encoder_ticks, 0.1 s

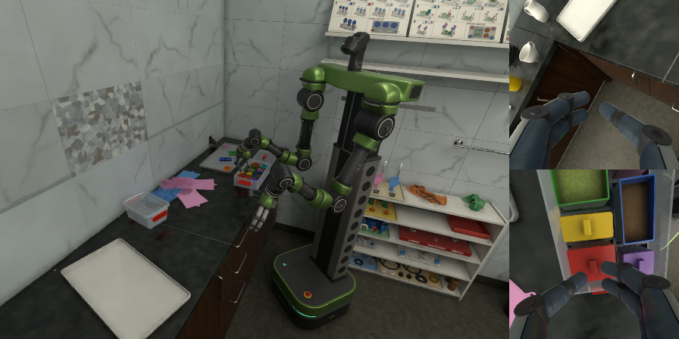R joints 14 -7 131 -21 -92 -153, 409 -342 99, -4 1 -100, -66 75 4, 16, tips 0 -17 145, 12 17 147, -12 16 146. L joints 0 15 113 19 -109 64, 628 224 167, 61 28 -74, -26 -81 -52, 12, tips 0 15 145, 12 -14 147, -12 -14 146. Torso joints 659. Base. Camera 1040 962 866, -42 -78 -46, -89 45 6
2207,1971,3540,1807,1004,311,16,0,-17,145,12,17,147,-12,16,146,2045,2222,3333,2263,811,2777,12,0,15,145,12,-14,147,-12,-14,146,659,0,0,2048

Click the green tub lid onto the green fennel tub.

2208,1971,3538,1809,1005,310,16,0,-17,145,12,16,147,-12,15,146,2044,2222,3332,2263,812,2778,12,0,16,145,12,-14,147,-12,-14,146,659,1,-2,2040
